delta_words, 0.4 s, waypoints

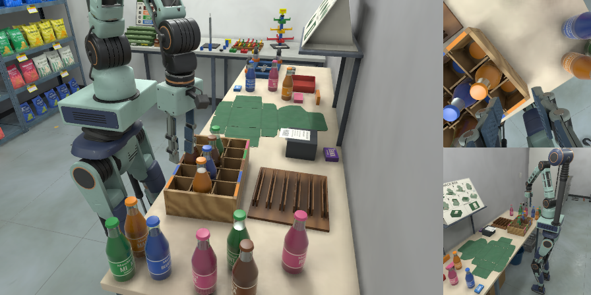R -102 411 672, -6 100 4, -57 0 -82, 45. Base. Camera 655, 0 52 86, 100 0 0

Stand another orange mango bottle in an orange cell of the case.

R left 111 down 29 near 111 tipaway 4 tipleft 7 B500500500
